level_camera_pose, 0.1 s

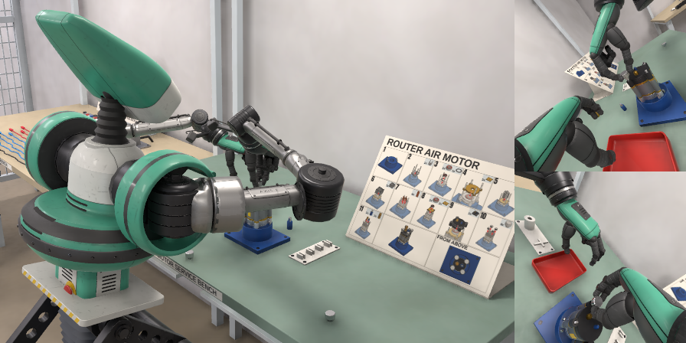R 6 565 1468, 0 100 -1, 47 0 88, 13, tips 15 32 124, 24 61 125, 6 60 125, -10 43 56, -22 42 51. L -22 601 1601, 32 94 -13, -86 34 38, 68, tips 15 -5 125, 24 -88 125, 6 -88 125, -10 -40 66, -22 -39 60. Base. Camera 722, 0 34 94, 100 -1 0
R501641617500600499547500588013t500500500i500500500m500500500r500500500l500500500 L494650650532594487414534538068t500500500i500500500m500500500r500500500l500500500 B500500500

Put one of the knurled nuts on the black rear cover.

R502642617500600499547500588000t501514496i499494498m499493497 Lt500501500
